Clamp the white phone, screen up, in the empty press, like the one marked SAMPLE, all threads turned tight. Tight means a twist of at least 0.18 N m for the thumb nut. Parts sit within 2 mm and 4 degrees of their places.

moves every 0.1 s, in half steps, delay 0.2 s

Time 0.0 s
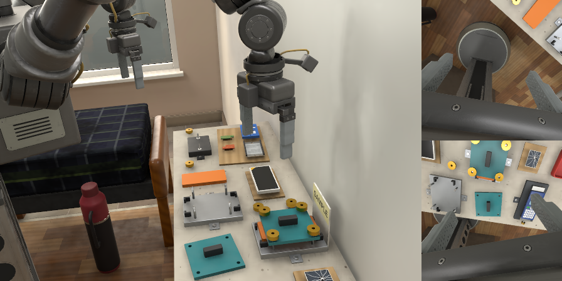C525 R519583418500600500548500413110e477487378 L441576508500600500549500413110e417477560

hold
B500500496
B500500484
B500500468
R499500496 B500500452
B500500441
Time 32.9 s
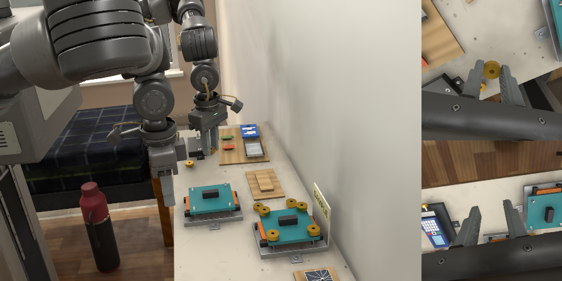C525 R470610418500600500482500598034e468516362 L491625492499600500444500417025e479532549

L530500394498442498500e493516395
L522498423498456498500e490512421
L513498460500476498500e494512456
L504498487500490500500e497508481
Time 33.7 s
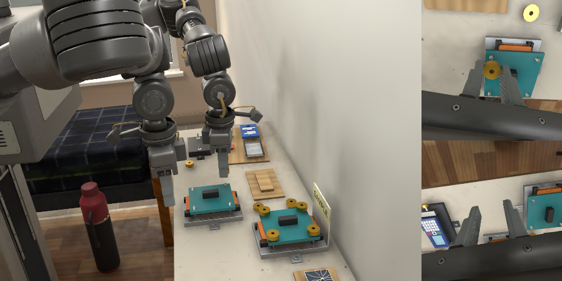C525 R470610418500600500482500598034e468516362 L498625465500600500491500400025e478535518

L500502500
L502516500500504500500
L502532500500506500500
L502534500500506500500
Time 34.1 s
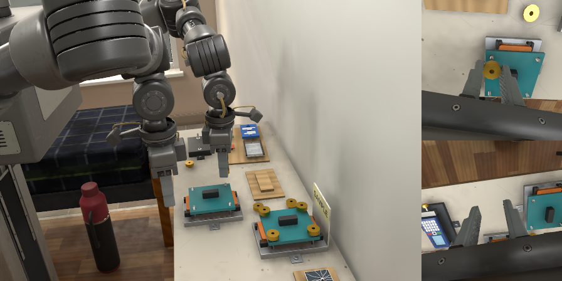C525 R470610418500600501482500598034e468516362 L498625465500600500491500400025e478535519

L500526500
L500518502
L500514502500508500500
L500508500500546500500
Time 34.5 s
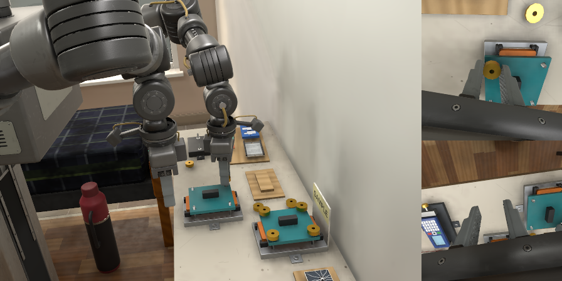C525 R470610418500600501482500598034e468516362 L499631465500600500488500401025e478539518

L500504500500590500500e496476489
L500500500500618500500
L500500500500624500500
L500500500500624500500e493466484
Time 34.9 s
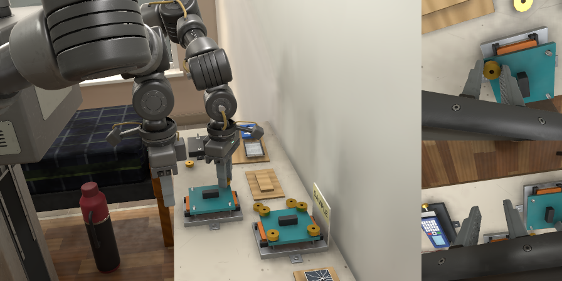C525 R470610418500600500482500598034e468516362 L498633465500600500442500418025e478537516

L500500500500624500500
L500500500500624500500e497484495
L500500500500622500500e500500500
L500500500500624500500e502508502
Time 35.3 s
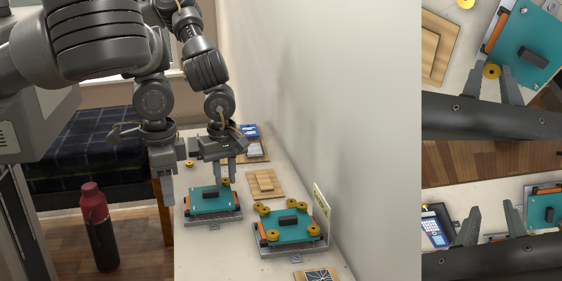C525 R470610418500600500482500598034e468516362 L498633465500600500403500477025e477532514

L500500500500624500500e501504504
L500500500500626500500
L500500500500624500500e500498500
L500500500500626500500e501502504
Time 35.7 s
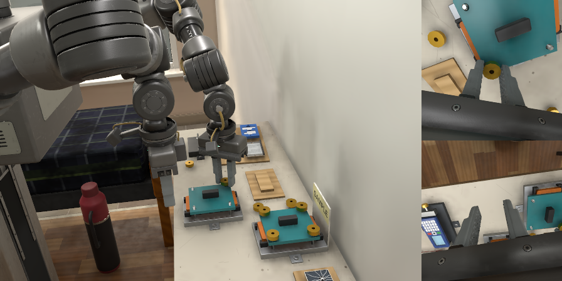C525 R470610418500600500482500598034e468516362 L498633465500600500418500557025e477532514

L500500500500622500500e502506502
L500500500500622500500e500500500
L500500500500624500500e499496496
L500500500500624500500e499498496
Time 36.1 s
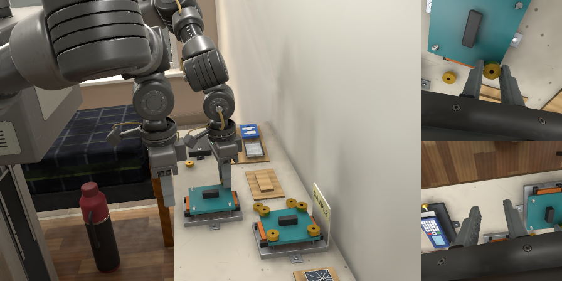C525 R470610418500600500482500598034e468516362 L498633465500600500487500599025e477532515

L500500500500626500500e499498496
L500500500500624500500e500500500
L500498500500626500500e500504498
L500498500502624500500e500502500
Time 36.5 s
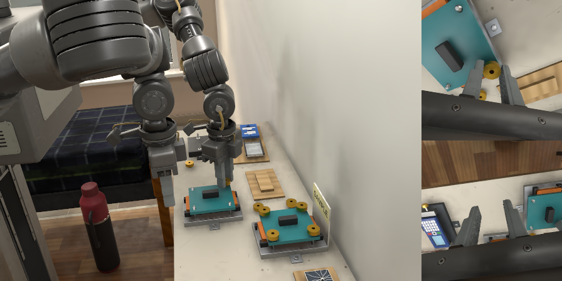C525 R470610418500600500482500598034e468516362 L498633465500600500565500576025e477531514

L500498500500624500500e500504498
L500498500500624500500e500500500
L500498500500624500500e498494498
L500498500500626500500e498494498
